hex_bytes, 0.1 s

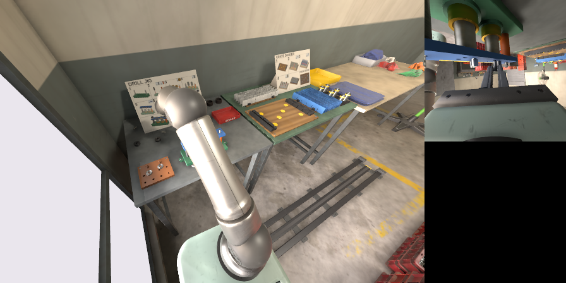R -34 468 528, 85 50 -18, 21 0 98, 10. Base. Head -22 46. Camera 599, 0 72 69, 100 0 0

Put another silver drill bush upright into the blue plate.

8117FD806800800800FFF800800800800800
